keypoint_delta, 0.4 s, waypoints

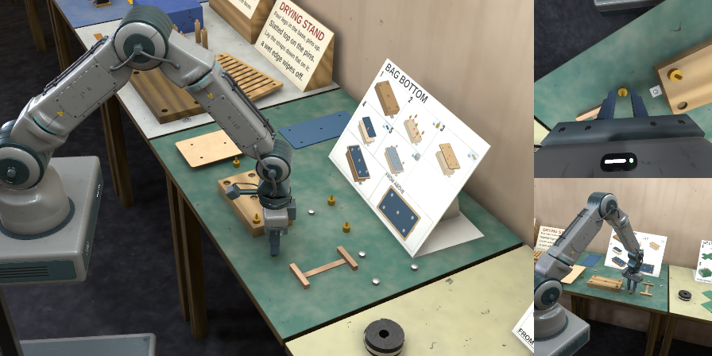R 11 1056 1157, 0 100 0, -8 0 100, 27. Base. Camera 1090, 0 60 80, 100 0 0

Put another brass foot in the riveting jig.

R500515499500501496500501505
